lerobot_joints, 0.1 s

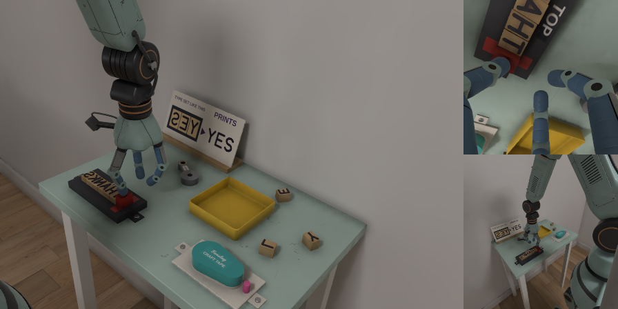R joints -3 21 127 -2 22 13, 372 20 58, 4 0 -100, 99 -14 4, 38, tips 0 -46 148, 15 9 147, -15 9 147. Torso joints 272. Base. Camera -147 -479 550, 75 42 -52, 53 -85 7
{"j1.pos": -3.1, "j2.pos": 20.6, "j3.pos": 127.0, "j4.pos": -2.0, "j5.pos": 22.0, "j6.pos": 12.8, "grip.pos": 27, "thumb_x.pos": 0.0, "thumb_y.pos": -46.3, "thumb_z.pos": 148.2, "index_x.pos": 14.9, "index_y.pos": 8.9, "index_z.pos": 146.5, "middle_x.pos": -14.9, "middle_y.pos": 8.9, "middle_z.pos": 146.7, "t1.pos": 272.2, "forward.pos": 0.0, "left.pos": 0.0, "turn_left.pos": 0.0}

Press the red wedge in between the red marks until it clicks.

{"j1.pos": -3.6, "j2.pos": 20.2, "j3.pos": 129.4, "j4.pos": -6.3, "j5.pos": 17.0, "j6.pos": 17.9, "grip.pos": 31, "thumb_x.pos": 0.0, "thumb_y.pos": -55.3, "thumb_z.pos": 150.2, "index_x.pos": 14.8, "index_y.pos": 8.4, "index_z.pos": 147.1, "middle_x.pos": -14.7, "middle_y.pos": 8.9, "middle_z.pos": 146.7, "t1.pos": 271.5, "forward.pos": 0.0, "left.pos": 0.1, "turn_left.pos": 0.0}
